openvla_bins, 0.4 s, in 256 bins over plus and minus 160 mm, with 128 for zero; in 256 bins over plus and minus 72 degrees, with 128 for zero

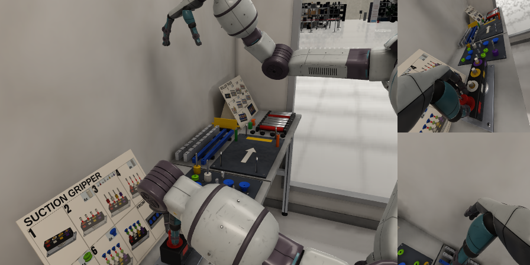R -67 -358 1176, 4 93 36, -91 -12 40, 119, tips 21 -14 152, 30 130 154, 6 130 155. L -69 277 833, 5 93 36, 20 34 -92, 26, tips 21 -34 153, 34 -81 154, 9 -81 155. Base. Camera 670, -4 -93 -36

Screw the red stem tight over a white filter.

128 128 128 128 128 128 255 128 128 128 128 128 128 128 128 128 128 128 128 125 58 101 61 128 129 129 128 128 128 128 126 128 128 128 128
